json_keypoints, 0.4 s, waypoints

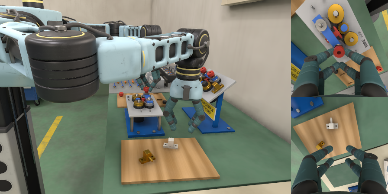R 496 -290 136, 1 1 -100, 94 -35 0, 31, tips 19 -23 131, 19 24 131, -19 23 131, -19 -23 131. L 456 47 142, -1 -1 -100, -81 58 1, 18, tips 19 16 131, 19 -19 131, -19 -5 127, -19 6 127. Base. Camera 308 -759 392, 16 93 -34, 99 -16 3
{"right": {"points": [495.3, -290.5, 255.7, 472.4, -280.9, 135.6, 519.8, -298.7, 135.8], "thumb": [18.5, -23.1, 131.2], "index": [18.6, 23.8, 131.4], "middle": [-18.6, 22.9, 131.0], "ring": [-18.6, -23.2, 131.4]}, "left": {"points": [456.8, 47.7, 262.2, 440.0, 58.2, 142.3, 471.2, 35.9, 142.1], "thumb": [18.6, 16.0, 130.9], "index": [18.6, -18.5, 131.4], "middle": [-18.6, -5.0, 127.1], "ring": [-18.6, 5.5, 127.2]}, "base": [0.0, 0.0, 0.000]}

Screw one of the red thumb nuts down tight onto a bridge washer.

{"right": {"points": [495.2, -290.3, 255.9, 472.4, -280.7, 135.8, 519.7, -298.5, 136.0], "thumb": [18.4, -23.8, 131.3], "index": [18.6, 24.2, 132.1], "middle": [-18.6, 22.9, 130.9], "ring": [-18.6, -23.3, 131.3]}, "left": {"points": [465.4, 31.1, 260.6, 464.7, 43.2, 140.6, 463.5, 19.8, 140.6], "thumb": [18.5, -3.6, 122.2], "index": [15.6, 13.3, 114.6], "middle": [-18.6, 10.9, 117.3], "ring": [-18.6, -10.4, 117.3]}, "base": [-0.2, -0.1, 0.000]}
